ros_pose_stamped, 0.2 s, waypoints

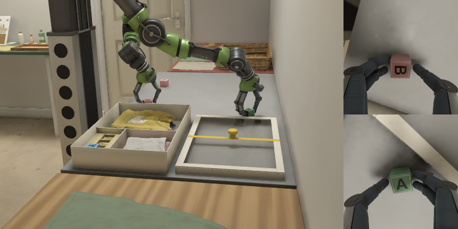R 670 -49 32, 0 0 -100, -71 -70 0, 47, tips 0 -32 146, 12 31 147, -12 31 146. L 209 26 34, 0 0 -100, 89 45 0, 48, tips 0 33 145, 12 -32 147, -12 -32 146. Base. Camera 733 -1659 560, -22 92 -32, 97 23 -3
right_pose: {position: {x: 0.6696, y: -0.0492, z: 0.0319}, orientation: {x: 0.923, y: -0.385, z: 0.000, w: 0.001}}
right_gripper: {position: 0.0465}
right_thumb: {thumb_x: 0.0000, thumb_y: -0.0325, thumb_z: 0.1457}
right_index: {index_x: 0.0115, index_y: 0.0312, index_z: 0.1465}
right_middle: {middle_x: -0.0115, middle_y: 0.0310, middle_z: 0.1464}
left_pose: {position: {x: 0.2086, y: 0.0257, z: 0.0343}, orientation: {x: -0.522, y: -0.853, z: 0.001, w: 0.001}}
left_gripper: {position: 0.0478}
left_thumb: {thumb_x: 0.0000, thumb_y: 0.0329, thumb_z: 0.1452}
left_index: {index_x: 0.0115, index_y: -0.0320, index_z: 0.1466}
left_middle: {middle_x: -0.0115, middle_y: -0.0321, middle_z: 0.1464}
base: {forward: 0.0000, left: 0.0000, turn_left: 0.000}

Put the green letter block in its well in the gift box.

right_pose: {position: {x: 0.6695, y: -0.0497, z: 0.0321}, orientation: {x: 0.923, y: -0.385, z: 0.000, w: 0.001}}
right_gripper: {position: 0.0439}
right_thumb: {thumb_x: 0.0000, thumb_y: -0.0317, thumb_z: 0.1456}
right_index: {index_x: 0.0115, index_y: 0.0301, index_z: 0.1466}
right_middle: {middle_x: -0.0115, middle_y: 0.0299, middle_z: 0.1465}
left_pose: {position: {x: 0.2086, y: 0.0256, z: 0.0342}, orientation: {x: -0.522, y: -0.853, z: 0.001, w: 0.001}}
left_gripper: {position: 0.0421}
left_thumb: {thumb_x: 0.0000, thumb_y: 0.0299, thumb_z: 0.1452}
left_index: {index_x: 0.0115, index_y: -0.0295, index_z: 0.1466}
left_middle: {middle_x: -0.0115, middle_y: -0.0296, middle_z: 0.1464}
base: {forward: 0.0000, left: 0.0001, turn_left: 0.000}
